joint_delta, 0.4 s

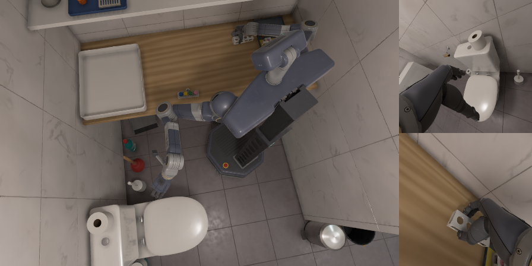R joints 64 76 -103 101 39 -66 72, 511 -307 891, -2 0 -100, 93 -38 -2, 35, tips 15 21 124, 24 70 125, 6 71 125, -10 43 56, -22 42 51. L joints 51 69 72 107 -46 -86 -45, 6 640 1014, 0 0 -100, 22 -97 0, 96, tips 15 12 123, 21 -106 124, 4 -106 125, -13 -107 122, -28 -104 102. Torso joints 598. Base. Camera -179 542 2205, 23 -17 -96, -60 -80 0

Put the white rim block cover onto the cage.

R306456527513446359642485t502522495i499489497m500490497r500500501l500500500 L501500501500501500500500 B500500500
